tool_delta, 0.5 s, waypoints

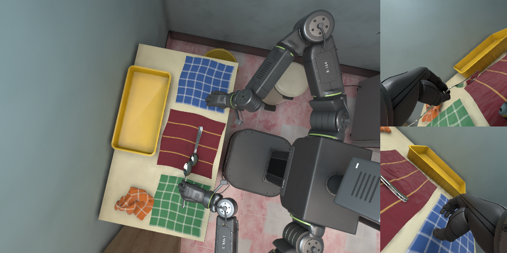R 108 902 161, 0 100 0, -96 0 26, 33, tips 12 16 105, 18 62 105, 3 62 105, -10 63 103, -23 65 92. L -25 876 -162, -44 88 19, 85 48 -23, 0, tips 13 -35 104, 18 -44 105, 3 -43 105, -10 -38 102, -23 -40 92. Base. Camera 995, 0 100 8, 100 0 0

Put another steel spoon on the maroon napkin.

R499500500t500500500i500500500m500500500r500500500l500500500 L648524527502505509500t501496499i499503499m500500500r500500499l500500500 B500500500
